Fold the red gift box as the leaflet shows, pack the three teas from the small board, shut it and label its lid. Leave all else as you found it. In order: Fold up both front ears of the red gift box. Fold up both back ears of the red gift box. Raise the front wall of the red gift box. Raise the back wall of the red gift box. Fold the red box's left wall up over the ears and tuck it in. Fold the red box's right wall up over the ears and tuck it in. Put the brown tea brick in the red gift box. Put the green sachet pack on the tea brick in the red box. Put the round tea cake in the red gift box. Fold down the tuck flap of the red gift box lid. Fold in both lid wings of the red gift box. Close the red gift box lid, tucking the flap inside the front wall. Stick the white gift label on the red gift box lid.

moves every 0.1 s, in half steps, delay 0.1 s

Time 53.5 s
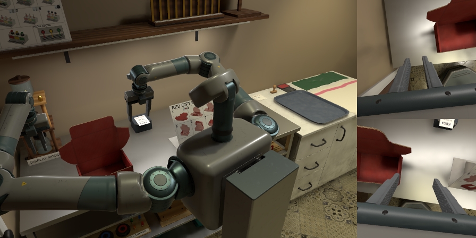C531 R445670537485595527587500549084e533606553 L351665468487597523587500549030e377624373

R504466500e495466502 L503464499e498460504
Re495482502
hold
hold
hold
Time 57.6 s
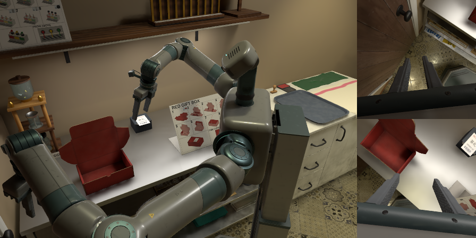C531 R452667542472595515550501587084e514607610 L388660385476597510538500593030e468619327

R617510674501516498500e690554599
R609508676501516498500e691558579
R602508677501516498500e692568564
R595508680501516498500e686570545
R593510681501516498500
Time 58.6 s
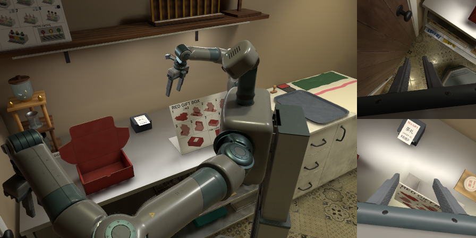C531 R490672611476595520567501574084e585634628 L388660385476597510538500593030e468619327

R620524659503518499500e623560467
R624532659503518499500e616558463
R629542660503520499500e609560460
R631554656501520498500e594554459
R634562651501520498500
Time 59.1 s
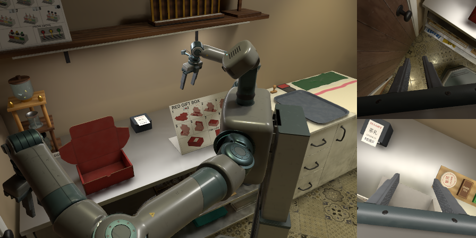C531 R513678643479595522575501566084e608645621 L388660385476597510538500593030e468619327

R632568641503520499500
R632576632503518499500e571534458
R632586614503518499500e564534459
R632598598503516499500e563534456
R634616576503516499500e567538449
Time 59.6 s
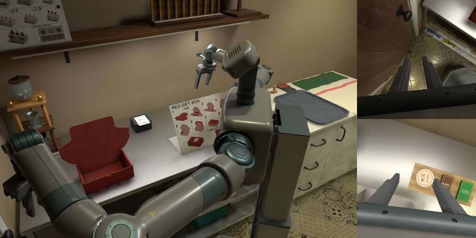C531 R538693669482595524583501556084e623653612 L388660385476597509537500593030e468619327

R637634558503514499500e568544443
R637648540502514501500e569548437
R633652526502512501500e562548437
R616636515502510501500e547544448
R591608507e536536458
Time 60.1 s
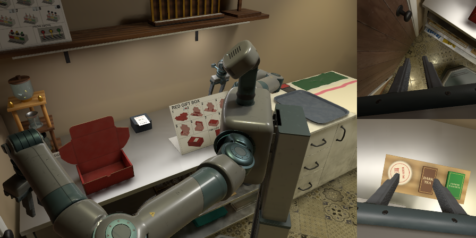C531 R564720680484595526587501549084e636661601 L388660385476597509538500593030e467619327

R557568503501504498500
R530534500
R512512499
hold
hold
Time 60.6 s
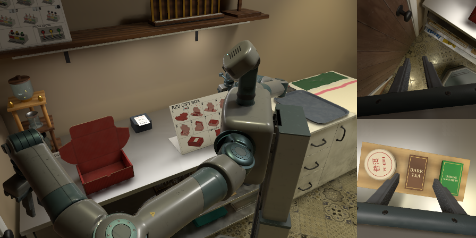C531 R573731681486595527588500547084e638664598 L388660385476597509537500593030e467619327

hold
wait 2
R503496499
R503494499
hold
hold
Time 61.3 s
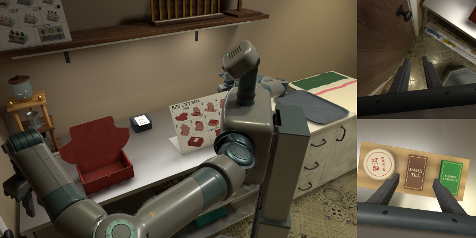C531 R573731681486595527589500547084e638664598 L388660385476597509538500593030e467619327

hold
R495528504
R490556511502502501500e481520510
R487578516e475526514
R486582518e472528515
R489570517e474520516
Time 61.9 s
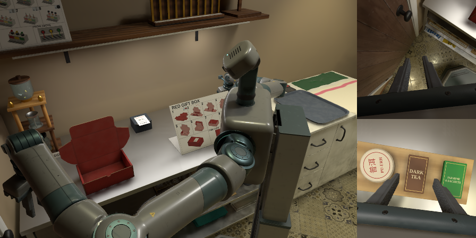C531 R572739682486595528589500546084e635667600 L388660385476597509537500593030e467619327

R494554512500500500497e477518513
R498532508
R500516504500500500497
R500504500
R501500498500500500497
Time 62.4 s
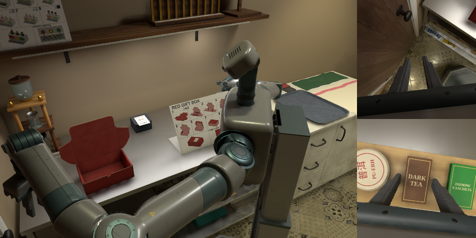C531 R570749685486595527589500546078e632669601 L388660385476597509538500593030e467619327

hold
R501498498500500500497
hold
R503498499500500500497
hold
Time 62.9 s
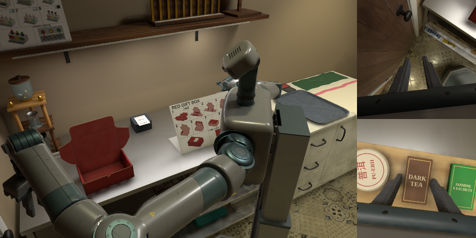C531 R570749685486595527589500546069e632669601 L388660385476597509537500593030e467619327

R503498499500500500497
hold
R501498498500500500497
hold
R501498498500500500497
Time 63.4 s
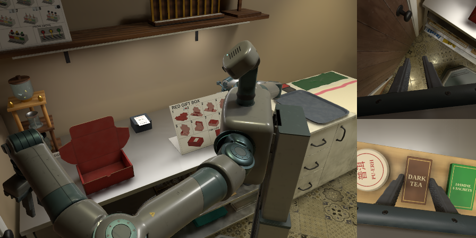C531 R570749685486595527589500546063e632669601 L388660385476597509537500593030e467619327

hold
R501496498501500503497
hold
hold
R501498498500500500500
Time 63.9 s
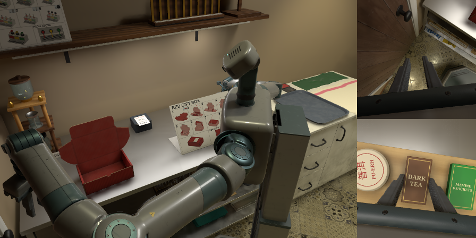C531 R570749685485595527589500546060e633669601 L388660385476597509538500593030e467619327

hold
hold
R497470496
R491438495e505480503
R474402493e503470508
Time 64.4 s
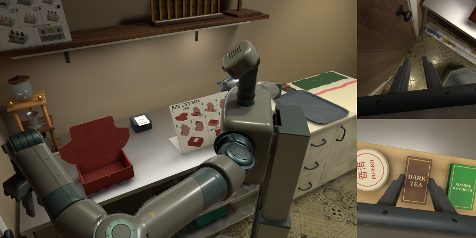C531 R570747685486595527589500546060e633668601 L388660385476597509537500593030e467619327

R454380489e493466517
R421368483e476460533
R391366475e458456546
R366382464e442456555
R353406453e432460557
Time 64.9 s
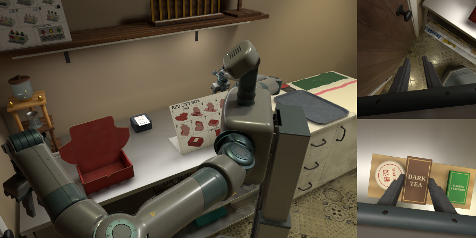C531 R557724682486595527589500546060e628660607 L388660385476597509537500593030e467619327

R344432439e425460558
R341448429500498500500e412458560
R335460419e406452559
R331468410e394444560
R331474401e384434559
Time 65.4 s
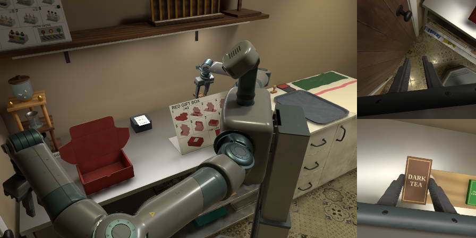C531 R526712670486595528589500546060e611652619 L388660385476597509538500593030e467619327

R332478394499498502500 L502500496
R337482388
R341486381
R345490377499498502500e345426530
R346490372e331422521
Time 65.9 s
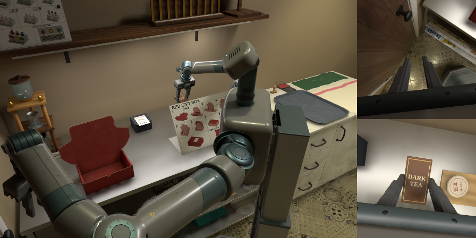C531 R493709649486595528589500547060e585638628 L388660385476597509537500593030e468620327

R347490369e324422510
R350490368500498500500e317430497
R356492369e317438484
R364494371e321450472
R383496374499498502500e344458466
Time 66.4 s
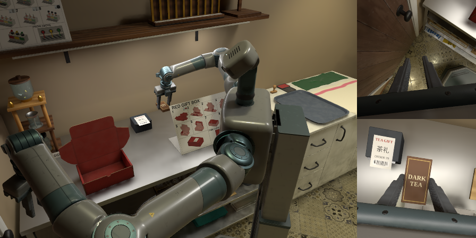C531 R463707623486595528588499547060e550624627 L388660385476597509537500593030e468619327

R405496374499496502500
R445498359
R483498338
R514498318e409480462
R528500307499496502500e402478454
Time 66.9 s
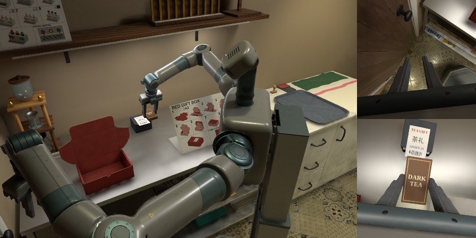C531 R449707595485595527587500549060e528619620 L388660385476597509537500593030e468619327

R524506303e385478440
R512514303
R493526309
R473536319
R435538347e357520385
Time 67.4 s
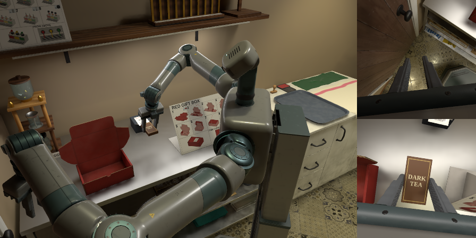C531 R451710558484595527587500550060e502617605 L388660385476597509537500593030e468619327

R399538378498498499500e373522384
R364534407
R343532425
R345536435
R355538440
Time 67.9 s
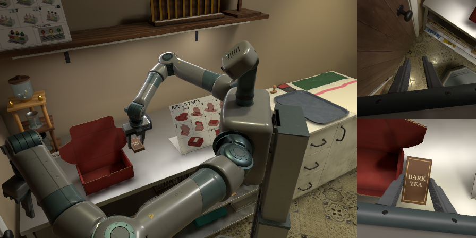C531 R429718535485595527586499550060e480623582 L388660384476597509537500593030e468619327

R379546446
R404554455
R437564469
R466576487
R488586498
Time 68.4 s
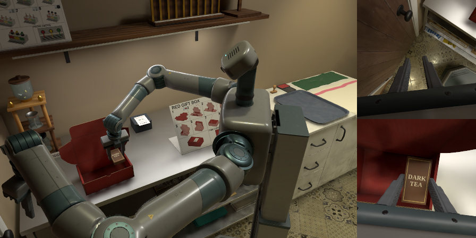C531 R408728524485595527586499550060e470633566 L388660384476597510537500593030e468619327

R495590504
R498584504
R501572503
R502556501
R504542502500500500510
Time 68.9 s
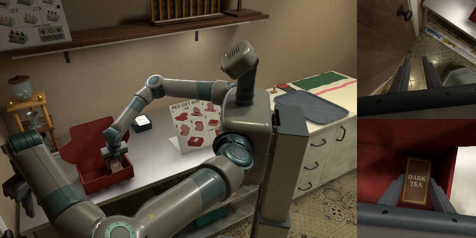C531 R407745524485595527586500550060e469644564 L388660385476597510538500593030e468619327

R504526502
hold
hold
hold
hold
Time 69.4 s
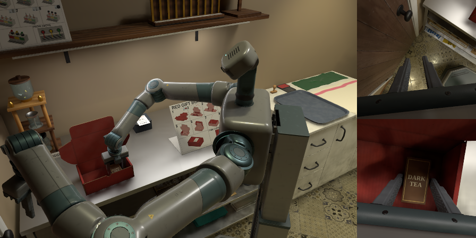C531 R407749524485595527586500550070e469646563 L388660384476597510537500593030e468619327

hold
hold
R504498502
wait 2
R504472502e501478503
R504442502
R504404502
R509382505
R533374519
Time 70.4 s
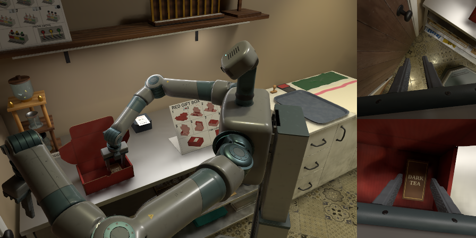C531 R407738524484595527586500551070e469638565 L388660384476597510538500593030e468619327

R566380539
R605400554500502500500
R635418566500504500500
R662438571498508499500e581446608
R676450574496514498500e593454612
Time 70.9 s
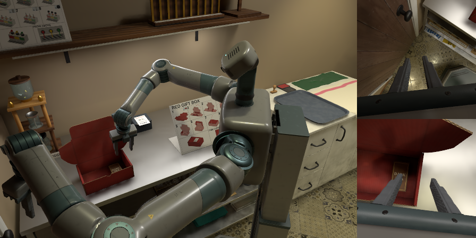C531 R426719534484595527587501549070e480623583 L388660385476597510538500593030e468619327

R669458586496522495500e601464609
R648458602494532495500e612472610
R606458634492546494500e623482609
R568460664489560494500e632492605
R537468680487572495500e631504595
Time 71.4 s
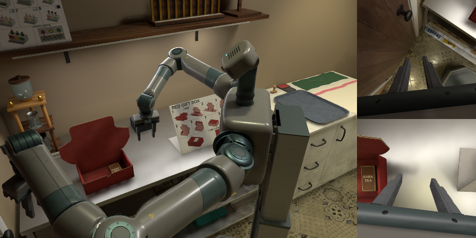C531 R451710556491596525596501529070e503618605 L388660384476597510538500593030e468619327

R516478682483580498500e616514576
R496486676482588500500e594520558
R482492669480592503500e573524542
R475496661481596506500e552524529
R478498651483598507500e544520523
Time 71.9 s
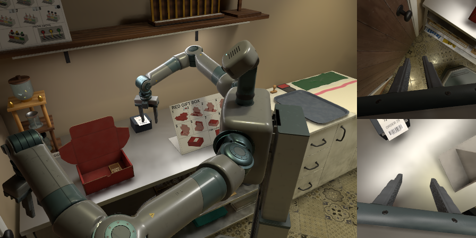C531 R450707590504599513595501470070e522621618 L388660385476597510537500593030e468619327

R496498633486594509500
R520498617488588510524
R555498603491580509500
R585498596493574510500
R613498599494570511500
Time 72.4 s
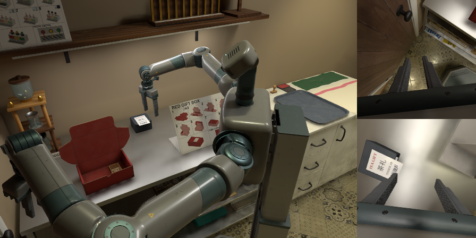C531 R454707613503600502562500422094e536625624 L388660385476597510538500593030e468619327

R633500608494568511500
R648502615494566511500
R656504620496564512500
R660504622496560512500
R663504621498558512500
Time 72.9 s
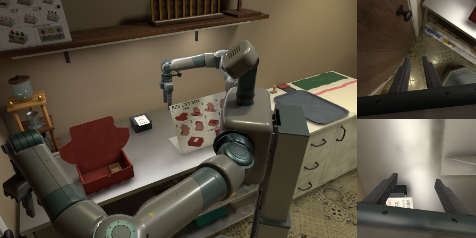C531 R482708636495600499522500402094e570633629 L388660385476597510538500593030e468619327

R663504623499556511500
R664504622501558512500e645554469
R664506619502558510500e633554465
R664508614503560511500e622558460
R666510609504560509500
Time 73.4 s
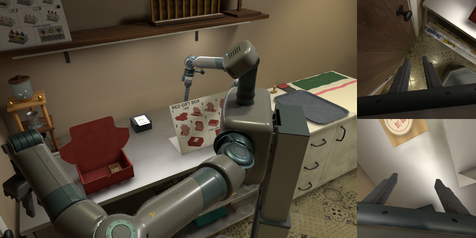C531 R513709661486599502483499402094e600643624 L388660385476597509538500593030e468619327

R668512606506562510500
R673514601506564510500e598544450
R677516597508566511500e593544447
R677518588509564509500e584544447
R677522581509560509500e573538450
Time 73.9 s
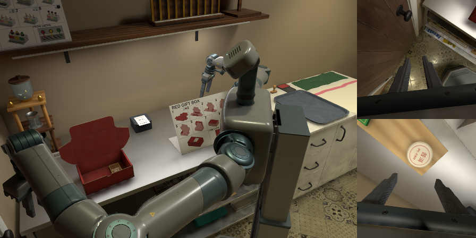C531 R546712681482598512443500418094e620653614 L388660385476597509537500593030e468619327

R674526573508556506500e563536452
R670534564508552506500e559530452
R673550545508548506500e562534446
R676568526507542504500e564540438
R667578508507536504500e563542436
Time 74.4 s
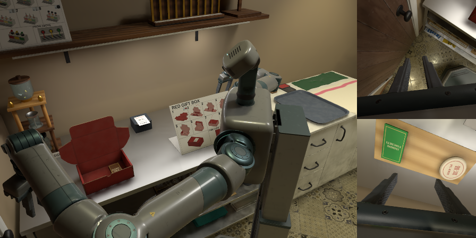C531 R580720693483596523418499443094e633660604 L388660385476597509538500593030e467619327

R644576496506530501500e552542439
R599554493
R553530494
hold
R505502498500502500500
